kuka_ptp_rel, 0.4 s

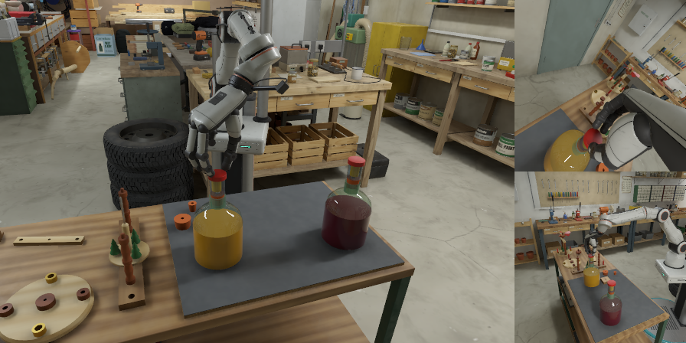R joints -17 36 63 -60 82 53, 787 104 298, 1 0 -100, 65 -76 1, 28, tips 22 41 177, 34 91 178, 9 92 178, -14 57 94, -30 56 85. Torso joints 507. Base. Camera 1564 261 690, -89 -6 -46, -9 100 3

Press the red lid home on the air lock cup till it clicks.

PTP_REL {A1 0.08, A2 0.06, A3 0.76, A4 0.15, A5 -0.88, A6 0.78}
GRIP(26.0)
SET_thumb({thumb_x 0.1, thumb_y -5.7, thumb_z 2.0})
SET_index({index_x 0.5, index_y 2.8, index_z 1.5})
SET_middle({middle_x 0.0, middle_y 2.6, middle_z 1.9})
SET_ring({ring_x 0.0, ring_y -0.3, ring_z 1.9})
SET_little({little_x 0.0, little_y 0.0, little_z 1.0})
